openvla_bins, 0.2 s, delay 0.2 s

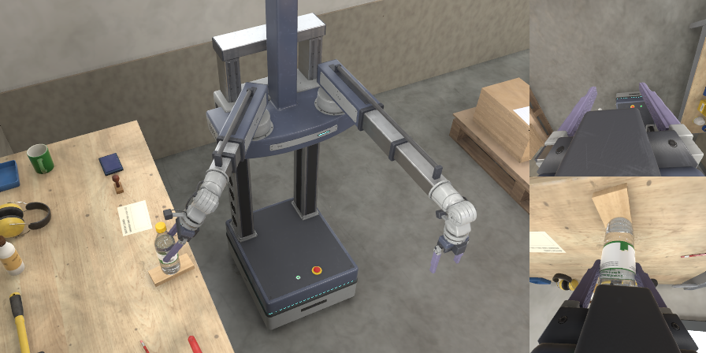R -312 233 1693, -58 67 46, 21 67 -71, 59. L 568 276 1682, 3 72 70, -92 30 -26, 80. Camera 2354, -3 -72 -70

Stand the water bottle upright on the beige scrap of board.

128 127 127 128 128 128 140 128 127 127 128 128 128 255
